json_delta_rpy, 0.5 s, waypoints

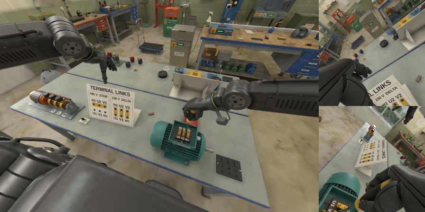R 423 -15 412, 1 0 -100, 22 98 0, 19, tips 17 23 104, 19 52 105, 4 57 105, -11 47 100, -23 50 92. L 443 371 528, 0 0 -100, -98 -21 0, 81, tips 13 10 103, 18 -89 104, 3 -90 105, -11 -90 102, -24 -88 86. Base. Camera 126 28 802, 61 21 -77, 33 -94 0

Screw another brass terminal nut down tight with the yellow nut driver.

{"right": {"position": {"x": 1.8, "y": -5.5, "z": 1.3}, "rotation": {"roll": 0.8, "pitch": 0.2, "yaw": 51.8}, "grip": 0.05, "thumb": {"thumb_x": -1.8, "thumb_y": 26.4, "thumb_z": -10.4}, "index": {"index_x": -1.3, "index_y": -9.4, "index_z": -3.1}, "middle": {"middle_x": 0.0, "middle_y": -15.2, "middle_z": -6.2}, "ring": {"ring_x": 1.1, "ring_y": -2.2, "ring_z": -0.7}}, "left": {"position": {"x": 0.7, "y": -1.2, "z": -0.1}, "rotation": {"roll": 0.1, "pitch": 0.0, "yaw": 0.0}}, "base": {"forward": -0.1, "left": 0.0, "turn_left": 0.0}}
